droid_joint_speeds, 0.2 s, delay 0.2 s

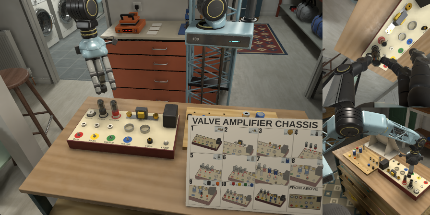R joints 64 45 49 94 -36 57 -47, 675 -372 245, 3 4 -100, 72 69 5, 22, tips 0 -23 175, 30 98 176, 0 22 177, -30 95 176. Torso joints 557. Base. Camera 1363 160 708, -74 -29 -61, -33 94 -5

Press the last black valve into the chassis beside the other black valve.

[-0.10, 0.25, -0.19, -0.28, -0.07, -0.04, -0.01, 0.95, 0.000, 0.000, 0.000, 0.000, 0.000, 0.000, 0.000, 0.000, 0.000, 0.000, 0.000, 0.000, 0.000, 0.000, 0.000, 0.00]
